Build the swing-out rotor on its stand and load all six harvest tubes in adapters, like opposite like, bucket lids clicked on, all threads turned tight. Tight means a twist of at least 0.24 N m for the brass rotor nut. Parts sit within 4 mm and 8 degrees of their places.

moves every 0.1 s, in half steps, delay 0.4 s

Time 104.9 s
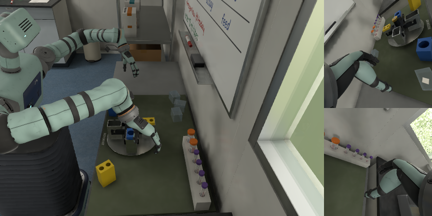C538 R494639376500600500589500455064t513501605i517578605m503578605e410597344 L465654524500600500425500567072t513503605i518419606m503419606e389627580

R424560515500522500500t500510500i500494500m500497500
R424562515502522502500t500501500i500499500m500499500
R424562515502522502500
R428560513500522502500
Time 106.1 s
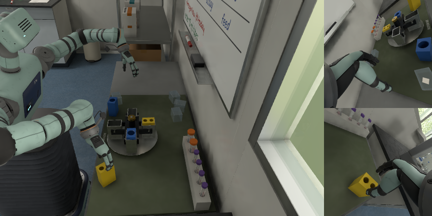C538 R455671384500600500565500424053t513506605i517572605m503572605e408602338 L465654524500600500425500567072t513503605i518419606m503419606e389626580

hold
R498498498
R498498496
R498498496
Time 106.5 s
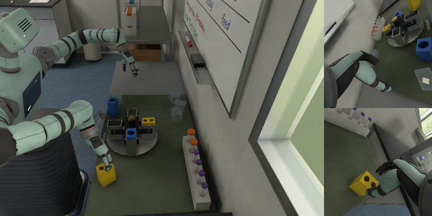C538 R455671384500600500565500424053t513506605i517572605m503572605e408603338 L465654524500600500425500567072t513503605i518419606m503419606e389626580

hold
hold
hold
hold
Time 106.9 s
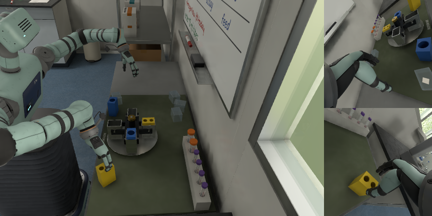C538 R455671383500600500565500424053t513506605i517572605m503572605e408603338 L465654524500600500425500567072t513503605i518419606m503419606e389626580

hold
R498514502t500504500i500496500m500495500
R498528504502500498500
R498524504t500504500i500496500m500495500
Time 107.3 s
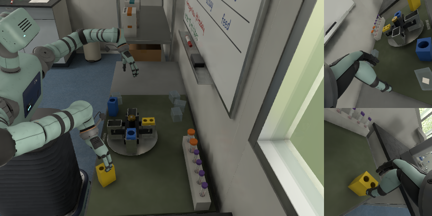C538 R455671383500600500565500424053t513506605i517572605m503572605e407603338 L465654524500600500425500567072t513503605i518419606m503419606e389626580

R498514502t500504500i500495500m500495500
R498506500t500504500i500495500m500495500
Rt500504500i500495500m500495500
Rt500504500i500495500m500494500
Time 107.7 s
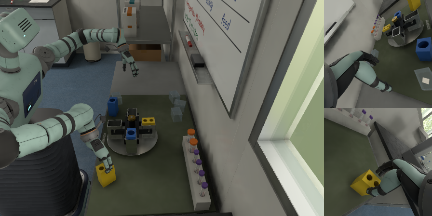C538 R455675384500600500565500424046t513509605i517569605m503568606e409604339 L465654524500600500425500567072t513503605i518419606m503419606e389626580

Rt500504500i500494500m500497500
Ri500498499m500499499
Rt501512498i500494498m500497498
Rt501520496i500489497m500494498
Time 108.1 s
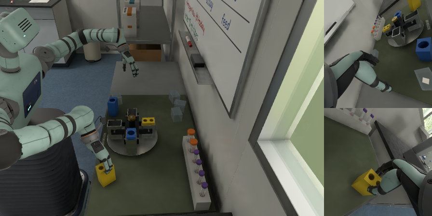C538 R455677384500600501565500424037t513513605i517563606m503563606e410605339 L465654524500600500425500567072t513503605i518419606m503419606e389626580

R498498498t501521495i500487497m500493498
Rt501521495i500486497m500492498
Rm501491498
hold
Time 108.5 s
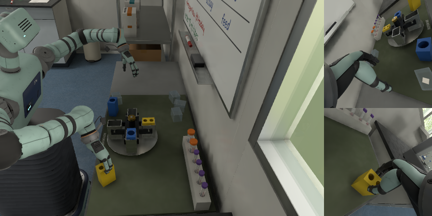C538 R455677384500600501565500424034t513515605i518561605m503562605e410605339 L465654524500600500425500567072t513503605i518419606m503419606e389626580

hold
hold
hold
R497476512500504500500 L491498489500508500500
